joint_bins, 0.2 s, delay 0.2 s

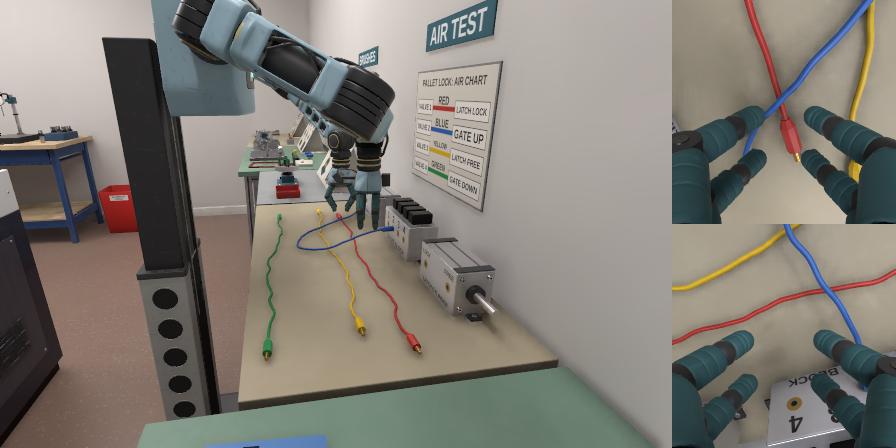R joints 61 26 -94 99 60 -78 5, 397 -49 105, 2 0 -100, 31 95 1, 41, tips 19 -29 131, 19 28 131, -19 29 131, -19 -28 131. L joints 67 57 -110 104 65 -56 44, 383 263 51, 0 0 -100, -98 20 0, 26, tips 19 21 131, 19 -21 131, -19 -21 131, -19 21 131. Torso joints 919. Base. Camera 155 -936 418, 16 93 -33, 98 -17 0

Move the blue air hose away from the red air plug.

126 158 129 142 129 137 144 94 128 128 128 128 128 128 128 128 128 128 128 128 131 126 128 127 129 125 117 60 128 128 128 128 128 128 128 128 128 128 128 128 128 128 128 128
